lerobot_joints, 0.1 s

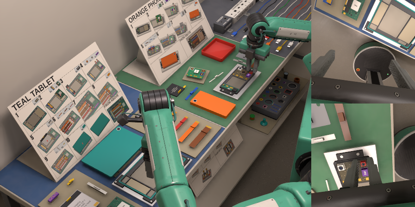R joints -23 75 33 126 -97 104 -46, 380 -490 35, 1 0 -100, -96 27 -1, 18. L joints 111 51 -86 109 -70 104 -119, 511 246 227, 0 0 -100, 0 -100 0, 110. Torso joints 502. Base. Camera 137 1173 1318, 28 -70 -66, -94 -34 -4
{"right_j1.pos": -22.8, "right_j2.pos": 75.2, "right_j3.pos": 32.6, "right_j4.pos": 125.8, "right_j5.pos": -96.5, "right_j6.pos": 104.5, "right_j7.pos": -46.5, "right_grip.pos": 16, "left_j1.pos": 111.3, "left_j2.pos": 51.1, "left_j3.pos": -86.4, "left_j4.pos": 109.0, "left_j5.pos": -70.4, "left_j6.pos": 104.3, "left_j7.pos": -119.2, "left_grip.pos": 100, "t1.pos": 502.1, "forward.pos": 0.0, "left.pos": 0.0, "turn_left.pos": 0.0}

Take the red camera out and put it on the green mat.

{"right_j1.pos": -23.1, "right_j2.pos": 75.1, "right_j3.pos": 32.2, "right_j4.pos": 125.8, "right_j5.pos": -97.0, "right_j6.pos": 104.2, "right_j7.pos": -46.5, "right_grip.pos": 16, "left_j1.pos": 111.3, "left_j2.pos": 51.1, "left_j3.pos": -86.4, "left_j4.pos": 109.0, "left_j5.pos": -70.4, "left_j6.pos": 104.4, "left_j7.pos": -119.1, "left_grip.pos": 100, "t1.pos": 502.0, "forward.pos": -0.1, "left.pos": 0.2, "turn_left.pos": 0.0}
